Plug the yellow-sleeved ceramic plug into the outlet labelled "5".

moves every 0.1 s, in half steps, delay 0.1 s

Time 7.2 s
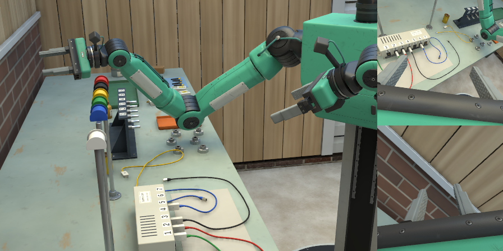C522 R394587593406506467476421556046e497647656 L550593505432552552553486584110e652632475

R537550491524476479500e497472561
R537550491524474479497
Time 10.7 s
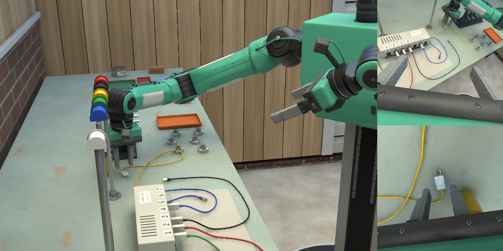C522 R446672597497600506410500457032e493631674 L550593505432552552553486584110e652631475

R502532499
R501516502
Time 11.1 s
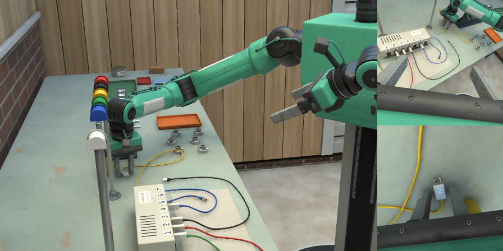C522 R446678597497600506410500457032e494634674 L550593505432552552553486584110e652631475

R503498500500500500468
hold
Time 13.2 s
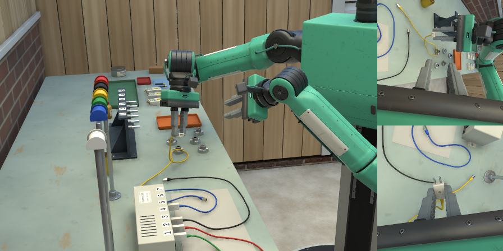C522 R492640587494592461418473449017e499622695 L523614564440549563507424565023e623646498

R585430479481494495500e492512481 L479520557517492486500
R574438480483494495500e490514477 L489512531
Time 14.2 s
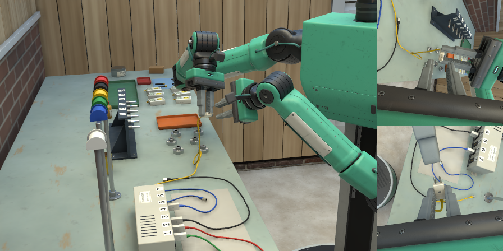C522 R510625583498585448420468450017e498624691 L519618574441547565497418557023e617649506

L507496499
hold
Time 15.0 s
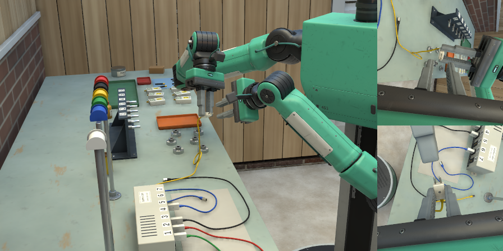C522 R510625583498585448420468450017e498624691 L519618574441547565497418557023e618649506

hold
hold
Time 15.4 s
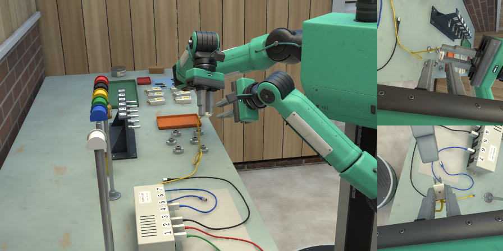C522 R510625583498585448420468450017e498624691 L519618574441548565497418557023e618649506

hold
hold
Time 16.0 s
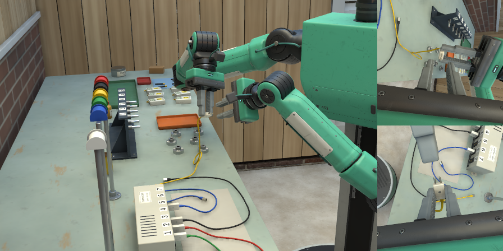C522 R510625583498585448420468450017e498624691 L519618574441547565497418557023e618649506

hold
hold
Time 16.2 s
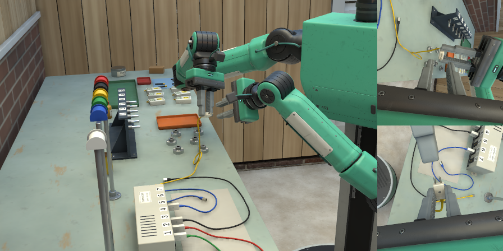C522 R510625583498585448420468450017e498624691 L519618574441547565497418557023e618649506

hold
hold
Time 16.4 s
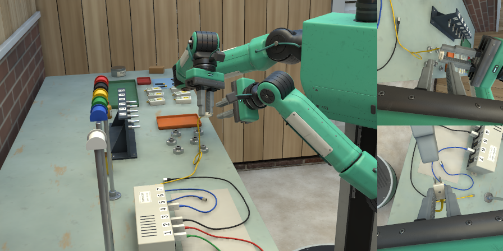C522 R510625583498585448420468450017e498624691 L519618574441547565497418557023e618649506

hold
hold
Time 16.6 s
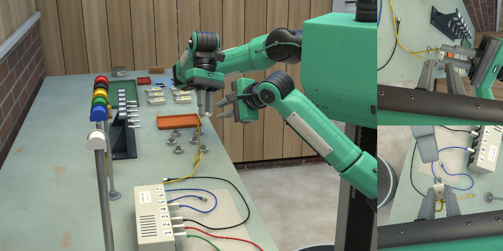C522 R510625583498585448420468450017e498624691 L519618574441547565497418557023e618649506

hold
hold
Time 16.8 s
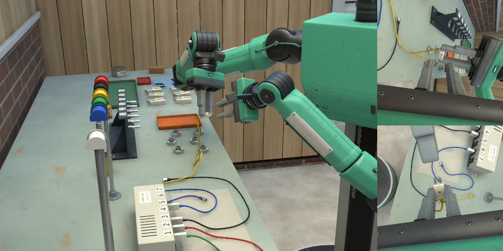C522 R510625583498585448420468450017e498624691 L519618574441547565497418557023e618649506

hold
hold
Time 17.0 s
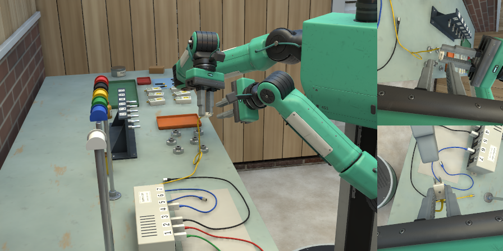C522 R510625583498585448420468450017e498624691 L519618574441547565497418557023e618649506

hold
hold
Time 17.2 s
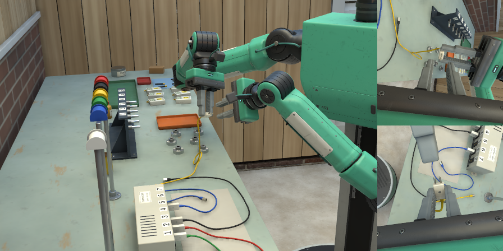C522 R510625583498585448420468450017e498624691 L519618574441547565497418557023e618649506

hold
hold
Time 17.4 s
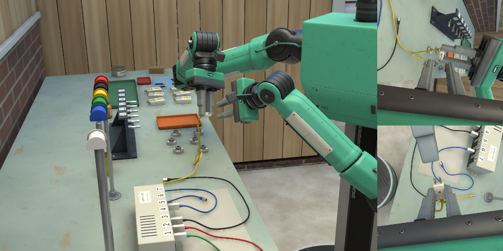C522 R510625583498585448420468450017e498624691 L519618574441547565497418557023e618649506

hold
hold
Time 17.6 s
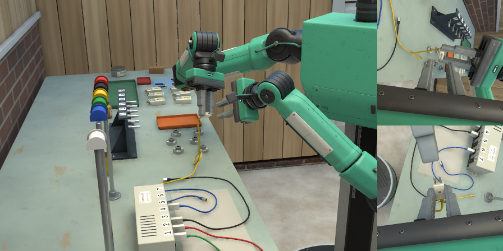C522 R510625583498585448420468450017e498624691 L519618574441547565497418557023e618649506

hold
hold
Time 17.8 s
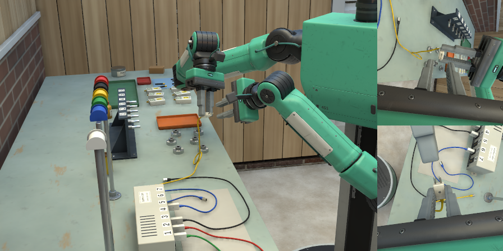C522 R510625583498585448420468450017e498624691 L519618574441547565497418557023e618649506

hold
hold
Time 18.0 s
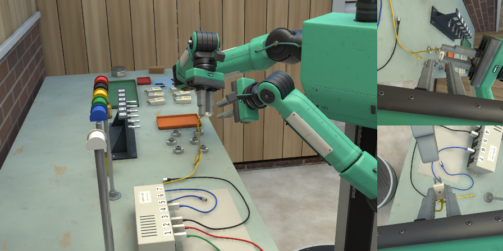C522 R510625583498585448420468450017e498624691 L519618574441547565497418557023e618649506

hold
hold
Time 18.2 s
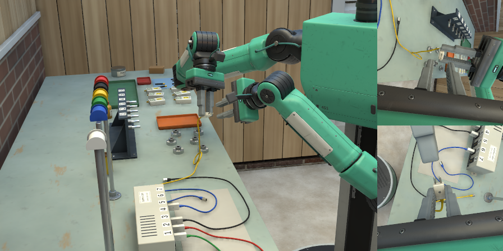C522 R510625583498585448420468450017e498624691 L519618574441547565497418557023e618649506

hold
hold
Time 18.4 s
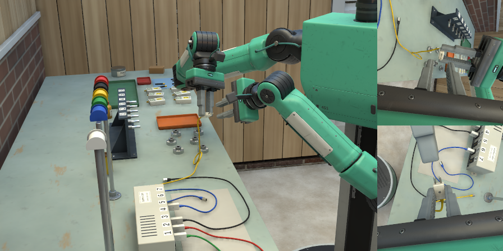C522 R510625583498585448420468450017e498624691 L519618574441547565497418557023e618649506

hold
hold
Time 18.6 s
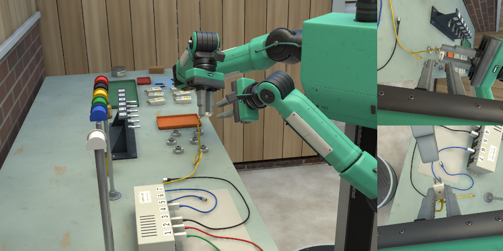C522 R510625583498585448420468450017e498624691 L519618574441547565497418557023e618649506

L490508516498500501500
L478516533e481508528
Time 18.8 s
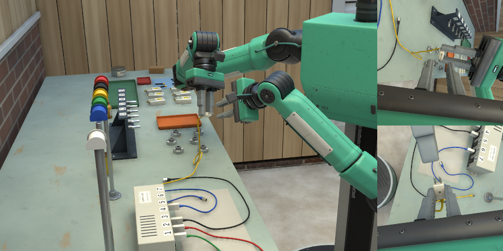C522 R510625583498585448420468450017e498624691 L519618574441547565497418557023e618649506

L476518537500502503500
L481514525
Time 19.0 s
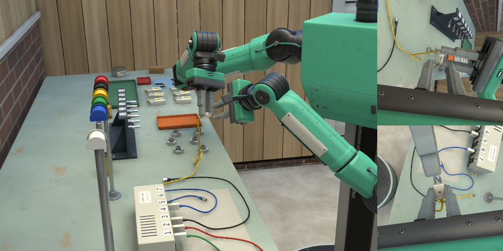C522 R510625583498585448420468450017e498624691 L516621579441548565497418558023e616650508

L492508512
hold
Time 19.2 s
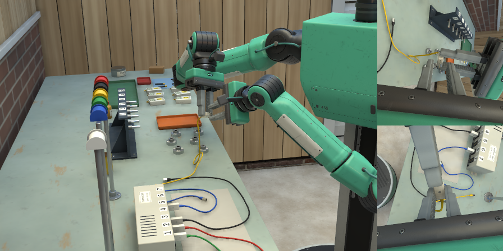C522 R510625583498585448420468450017e498624691 L514622581441547565498418557023e614651511

L503498500
L503498500500500500478
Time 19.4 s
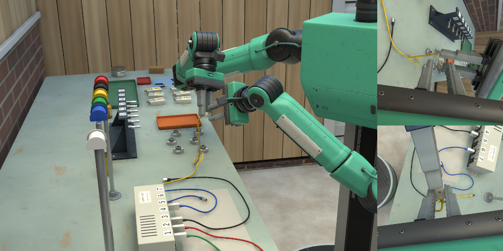C522 R510625583498585448420468450017e498624691 L514622581441547565498418557023e614651511

hold
hold
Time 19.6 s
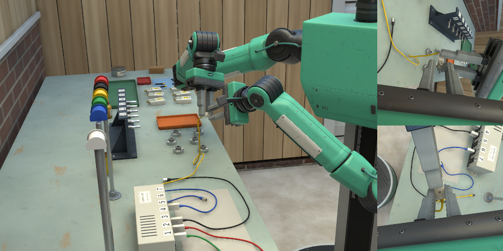C522 R510625583498585448420468450017e498624691 L514622581441547565498418557008e614651511

hold
hold
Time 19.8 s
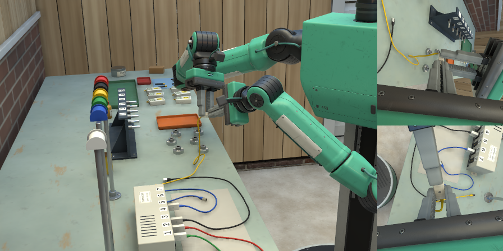C522 R510625583498585448420468450017e498624691 L514622581441547565498418557002e614651511

hold
hold
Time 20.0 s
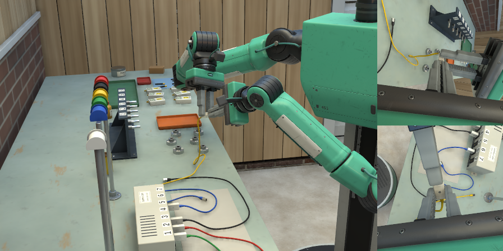C522 R510625583498585448420468450017e498624691 L514622581441547565498418557002e614651511

hold
hold
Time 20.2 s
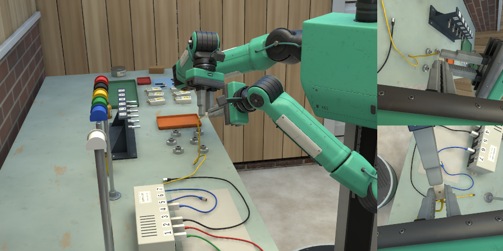C522 R510625583498585448420468450017e498624691 L514622581441547565498418557002e614651511

R503498500500500500519
hold
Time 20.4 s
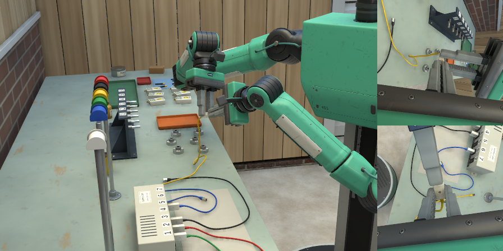C522 R510625583498585448420468450017e498624691 L514622581441547565498418557002e614651511

hold
hold
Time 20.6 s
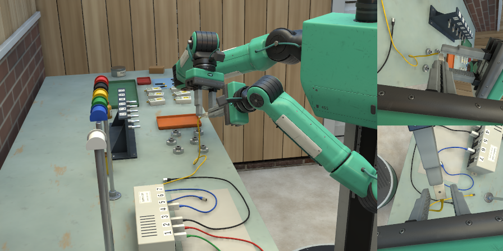C522 R510625583499585448420468450036e498624691 L514622581441547565498418557002e614651511

R503498500499498498500 L503498500489508511500
R504500499491496495500 L503496500466526537500
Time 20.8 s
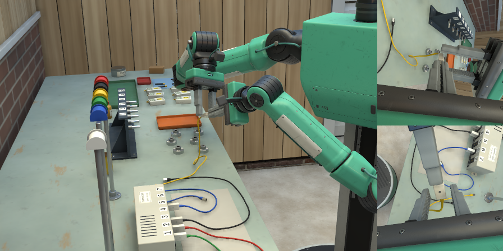C522 R510625583499585448420468450036e498624691 L514622581441547565499418558002e614651511

R503500498485494491500 L503496500445542559500
R503500498483492488500 L503498500437550568500
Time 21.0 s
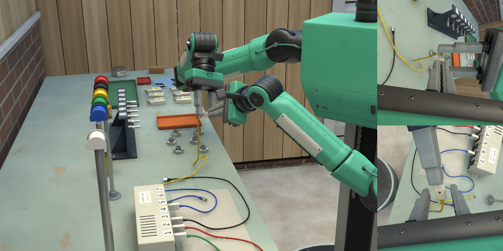C522 R510626583502583444420468450036e499625692 L513622581440547565519430569002e614649509

R503500498483492488500 L503498500436552571500
R504502499483492491500 L503498498436552571500e503474472
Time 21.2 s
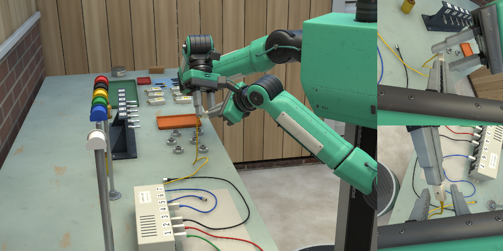C522 R510626582507579439420469449036e502630693 L513622581440548565547455576002e614645505

R506500498483492491500 L503496500436552571500
R505500496481492489500 L504496502436552571500
